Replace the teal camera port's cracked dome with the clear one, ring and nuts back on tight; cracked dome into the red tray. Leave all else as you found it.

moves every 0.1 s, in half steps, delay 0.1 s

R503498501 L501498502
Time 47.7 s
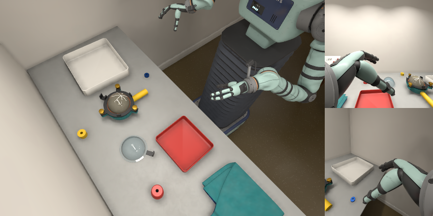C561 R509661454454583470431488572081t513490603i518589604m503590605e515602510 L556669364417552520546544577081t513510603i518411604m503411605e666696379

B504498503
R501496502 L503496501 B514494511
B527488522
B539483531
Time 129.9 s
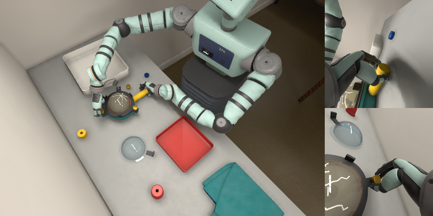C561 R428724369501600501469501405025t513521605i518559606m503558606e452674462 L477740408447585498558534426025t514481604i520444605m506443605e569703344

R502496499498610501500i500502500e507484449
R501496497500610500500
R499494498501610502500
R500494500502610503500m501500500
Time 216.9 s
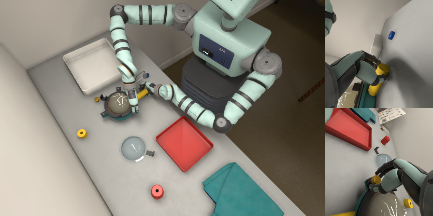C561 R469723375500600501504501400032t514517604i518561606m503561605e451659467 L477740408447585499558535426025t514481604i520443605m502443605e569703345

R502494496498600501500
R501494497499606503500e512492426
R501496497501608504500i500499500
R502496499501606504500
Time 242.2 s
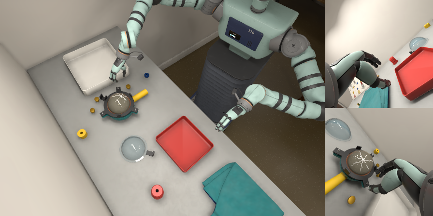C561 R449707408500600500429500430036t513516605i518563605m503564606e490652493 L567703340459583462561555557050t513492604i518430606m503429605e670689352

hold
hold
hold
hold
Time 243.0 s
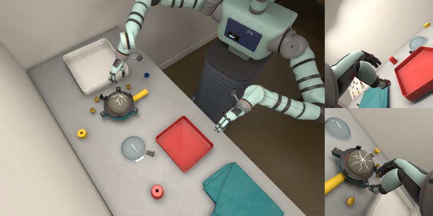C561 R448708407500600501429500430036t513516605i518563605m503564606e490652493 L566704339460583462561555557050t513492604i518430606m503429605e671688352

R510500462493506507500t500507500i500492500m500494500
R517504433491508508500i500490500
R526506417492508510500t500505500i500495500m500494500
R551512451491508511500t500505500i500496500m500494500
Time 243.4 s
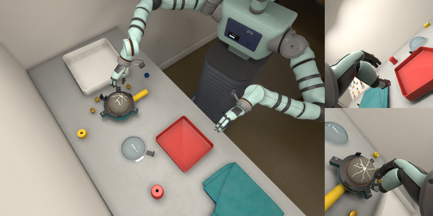C561 R450709396495600496426494433023t513521605i518556605m503558606e491653486 L566703340460583462561555557050t513492604i518430606m503429605e671688352

R571516497487510513500t500503499m500498499
R558518521488508511500t500508498i500494499m501497499
R534522521492506506500t500501500i500499500
R515524511497504502500t500505499i500496499m500497500
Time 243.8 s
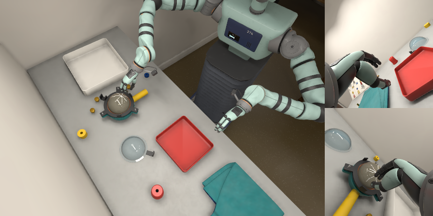C561 R461712394486599490423483438015t513526604i518553605m503554605e491653485 L566703339460583462561555557050t513492604i518430606m503429605e671688352

R505518504498502501500t500498501i500502500m500499500
R501512502
R501504502
R502498503
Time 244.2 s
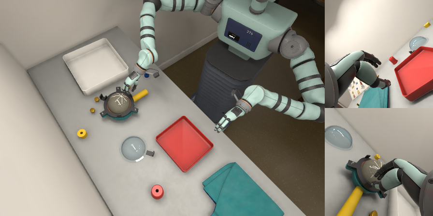C561 R462717395485598488422481440013t513527604i518553605m504552605e490656486 L566704339460583462561555557050t513492604i518430606m503429605e670688352

hold
hold
hold
hold
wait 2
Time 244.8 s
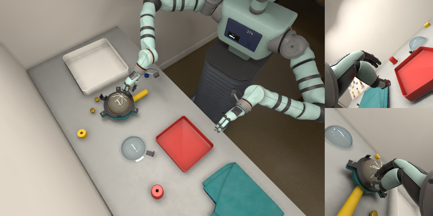C561 R462717395485598488422481440014t513526604i518553605m504553605e490656486 L566703339460583462561555557050t513492604i518430606m503429605e671688352

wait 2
R498520504499500503500
R496540505e500520490
R498538504
R501524502
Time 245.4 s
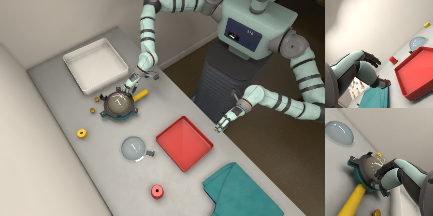C561 R462723395484598488422480440014t513526604i518553605m504553605e490658485 L566703339460583462561555557050t513492604i518430606m503429605e671688352

R502514503
R502506503
Rm500501501
hold
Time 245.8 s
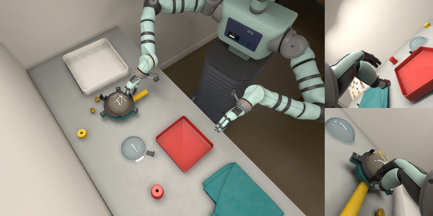C561 R462726396484598488422480440014t513526604i518553605m504552605e490660485 L566703340460583462561555557050t513492604i518430606m503429605e671688352

hold
Rt500505500i500496500m500496500
Rm500495500
Rt500505500m500495500
Rt500505500i500496500m500501500
Rt500505500i500496501
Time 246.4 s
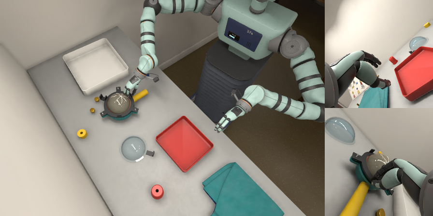C561 R462726395484598488422480440008t513530605i518550605m504549606e490660485 L566703339460583462561555557050t513492604i518430606m503429605e671688352

Rt500505500i500496500
Rt501510496i500493497m500495498
Rt504531482i499479488m500487494
Rt508544462i498468477m501480489
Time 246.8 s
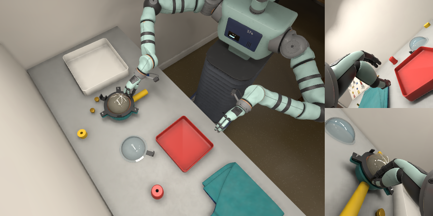C561 R462726395484598488422480440004t513533605i518549606m504551605e490660485 L566703340460583462561555557050t513492604i518430606m503429605e671688352

Rt510546456i498465474m501480488
Rt510545457m502480488
R501496502t510544458i498465473m502479488
hold
hold
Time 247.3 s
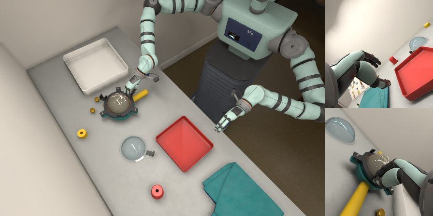C561 R462726395484598488422480440000t514537603i518547605m503548605e490660485 L566703340460583462561555557050t513492604i518430606m503429605e671688352

hold
R503492501497500502500
R504484502493500507500
R502462503491500511500
R504438502490500514500
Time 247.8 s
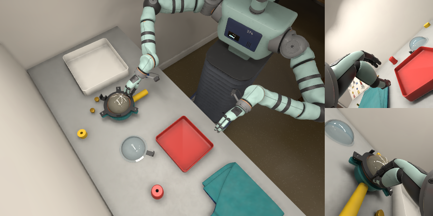C561 R462724395480597485423475441000t514537603i518548605m503548605e490660486 L566703339460583462561555557050t513492604i518430606m503429605e671688352

R504428502493500512500
R502430503t508543460i498464473m502479487e503464508
R501448502e504470502
R501466502t507542461i498462471
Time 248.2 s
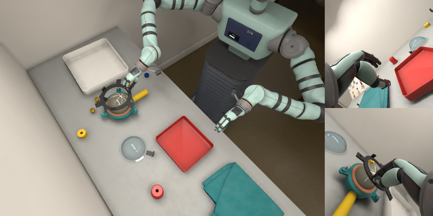C561 R462710395474595481425468442000t516538602i517549605m503547605e490654489 L566703340460583462561555557050t513492604i518430606m503429605e671688352

R501480502
R501488502t505541462i498461470
hold
hold
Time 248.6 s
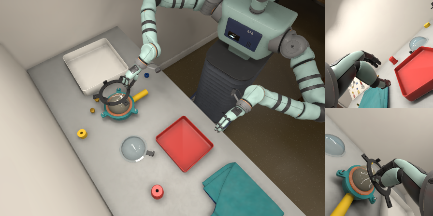C561 R462707395475595481425468442000t518539602i517550606m503544604e490652490 L566703339460583462561555557050t513492604i518430606m503429605e671688352

Rt502541463m501484489
hold
R507496503t500541463m501487491
R523492506499492503500
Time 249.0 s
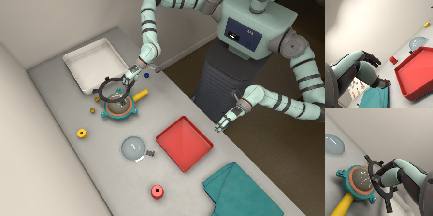C561 R462707395475595481425468442000t520539602i517550606m504542603e490652490 L566703339460583462561555557050t513492604i518430606m503429605e671688352

R547490509501484504500
R581492512503478505500
R608496516503476505500
R619498518503476505500t499541463i498460469
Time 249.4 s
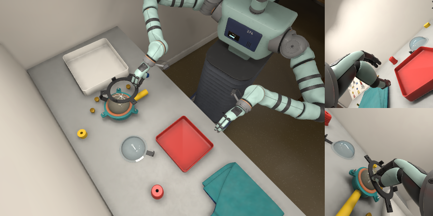C561 R475706397474594479434467432000t520539602i517550606m504542603e490651493 L566703340460583462561555557050t513492604i518430606m503429605e671688352

R622500516503478505500e502494489
R622500516502478506500e504494478
R623502517503478505500t498541464e502498474
R621510517503478505500e504506461
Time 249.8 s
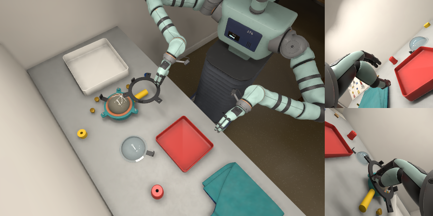C561 R502706400474593476448465422000t520539602i517550606m504542603e491650492 L566703339460583462561555557050t513492604i518430606m503429605e670688352

R613524517501478504500e504518453
R589556514501482504500e504544449
R559590508501488502500e503570452
R529606504e503582466
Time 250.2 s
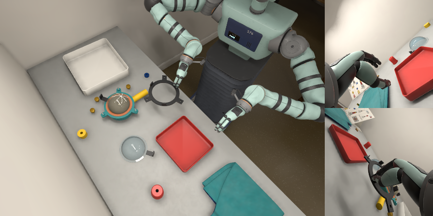C561 R523716403474593474461465415000t520539602i517550606m504542603e491654483 L566703339460583462561555557050t513492604i518430606m503429605e670689352

R509606503e504582481
R502580503e507560488
R501554504t498541463i497460468e504540495
R501530504e502522496
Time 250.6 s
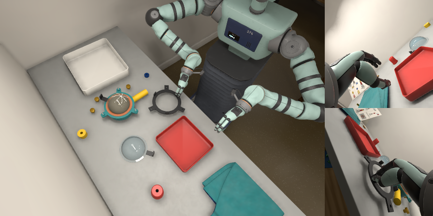C561 R525735403475593474462465414000t520539602i517550606m504542603e492671477 L566703339460583462561555557050t513492604i518430606m503429605e670688352

R501516502
R501506502
R499502503
hold
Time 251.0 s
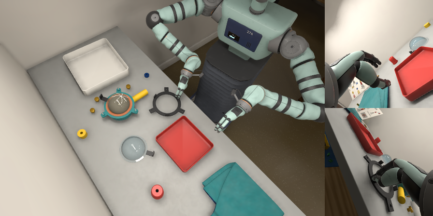C561 R525740403475593473462465414000t520539602i517550606m504543603e493674477 L566703339460583462561555557050t513492604i518430606m503429605e670689352

hold
hold
R501498502t495526485i499476488m500493496
Rt500501500i500499500m500499500
Rt500499500i500501500m500501500
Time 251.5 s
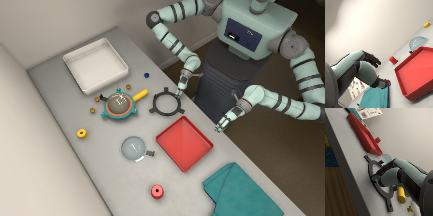C561 R525741403475593473462465414000t520538602i517550606m503542603e493674477 L566703339460583462561555557050t513492604i518430606m503429605e670689352

Rt500499500i500501500m501502500
Rt500499499i500501499m500502499
Rt500498499i500501499m500502499
Rt497490500i500506499m500508500
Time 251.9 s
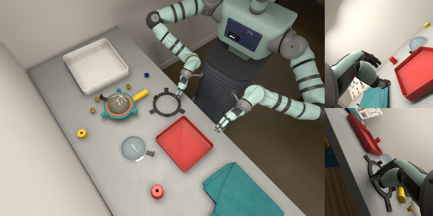C561 R525741403475593473462465414001t520536603i517553606m503545604e493675477 L566703339460583462561555557050t513492604i518430606m503429605e670689352

Rt494487501m500508501
Rt493490502i501504500
Rt495496501i501499500m500503501
Rt497499501i500496500
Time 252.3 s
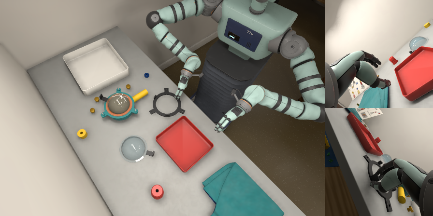C561 R525741403475593473462465414018t516525603i517558605m503553604e493675477 L566703339460583462561555557050t513492604i518430606m503429605e670689352

Ri500496500
hold
hold
R501472502
R501442502
